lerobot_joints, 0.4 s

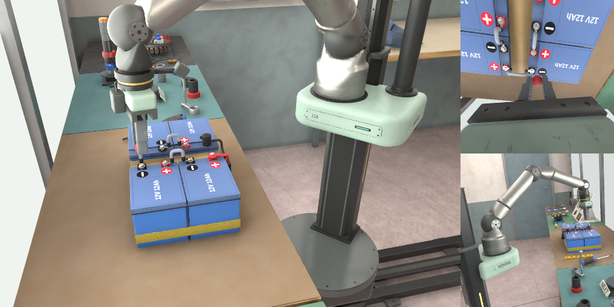R joints 5 46 -16 69 12 63 8, 671 -158 935, 4 -2 -100, 49 87 0, 20. Torso joints 485. Camera 1133 392 1312, -70 -51 -50, -58 81 -1
{"j1.pos": 4.9, "j2.pos": 46.4, "j3.pos": -15.8, "j4.pos": 69.3, "j5.pos": 11.9, "j6.pos": 63.2, "j7.pos": 8.4, "grip.pos": 18, "t1.pos": 485.2}

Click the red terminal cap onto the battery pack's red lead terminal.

{"j1.pos": -4.9, "j2.pos": 32.8, "j3.pos": -19.6, "j4.pos": 95.4, "j5.pos": 12.0, "j6.pos": 51.9, "j7.pos": 21.1, "grip.pos": 0, "t1.pos": 485.1}
